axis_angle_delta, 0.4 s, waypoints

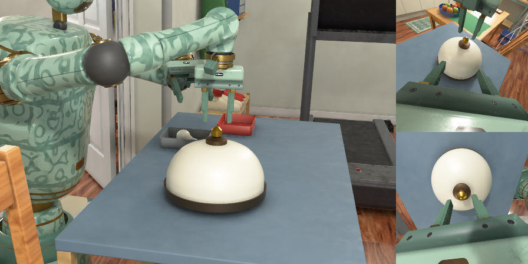R 577 -163 199, -1 0 -100, -99 -14 1, 46. L 497 -16 211, 42 -74 -53, -87 -49 0, 74. Base. Camera 736 -1358 526, -16 94 -29, 98 17 2

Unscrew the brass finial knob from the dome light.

right position: 0.0 -0.2 -2.9; rotation: -0.62 -0.78 0.00 0.5; gripper: 3.8
left position: 0.0 0.0 0.0
base: 0.0 0.0 0.0
